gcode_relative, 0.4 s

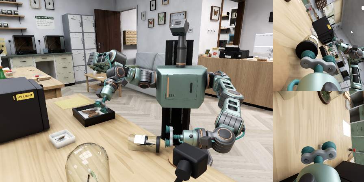R 622 -391 115, 75 -20 -63, 56 -30 77, 40. L 713 -125 53, -6 -100 -1, -64 3 76, 0. Camera 1288 -159 384, -95 -11 -27, -12 99 -1

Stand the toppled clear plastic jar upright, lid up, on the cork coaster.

T2 G91 G1 X-0.5 Y-20.1 Z-2.1
